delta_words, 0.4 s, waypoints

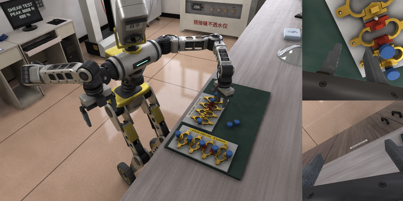R -244 583 642, 0 100 0, 75 0 67, 110. L 323 804 932, 0 100 1, -38 -1 92, 40. Base. Camera 881, -5 63 78, 100 8 0

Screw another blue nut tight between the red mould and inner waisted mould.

R right 0 L right 20 down 6 near 41 ccw 46 B500500500
